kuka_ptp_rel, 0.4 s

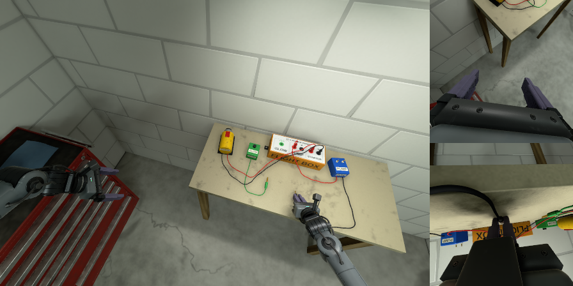R joints -22 21 4 84 2 -17 -150, 412 -471 20, 73 -24 -64, 32 95 0, 11. L joints 79 50 -103 73 -43 24 -143, 588 277 230, 16 -54 -82, -98 -16 -9, 94. Torso joints 759. Base. Camera 229 -18 920, 54 -14 -83, -25 -97 0

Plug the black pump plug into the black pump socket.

R: PTP_REL {A1 -0.28, A2 -3.53, A3 7.31, A4 6.86, A5 -5.33, A6 -6.48, A7 12.21}
R: GRIP(0.4)
L: PTP_REL {A1 -0.09, A2 -0.09, A3 -0.01, A4 -0.14, A5 0.09, A6 0.02, A7 -0.03}
SET_torso({t1 0.9})
